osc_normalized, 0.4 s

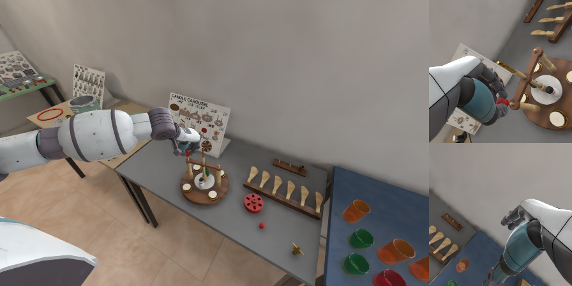R 560 -410 1332, 0 0 -100, 100 0 0, 119, tips 21 -14 152, 30 130 154, 6 130 155. L 599 317 999, 9 28 -96, -87 49 6, 8, tips 22 -45 152, 34 -75 154, 8 -73 153. Base. Head 18 42. Camera 107 26 1555, 71 23 -67, 31 -95 0

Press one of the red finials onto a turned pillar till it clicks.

[0.000, 0.000, 0.000, 0.000, 0.000, 0.000, -1.00, 0.000, 0.000, 0.000, 0.000, 0.000, 0.000, 0.000, 0.000, 0.000, 0.006, -0.006, -0.103, 0.026, -0.034, 0.000, 1.00, -0.011, 0.001, 0.000, 0.000, 0.000, 0.000, 0.000, 0.000, 0.000, 0.000, 0.000, 0.000, 0.000, 0.000]
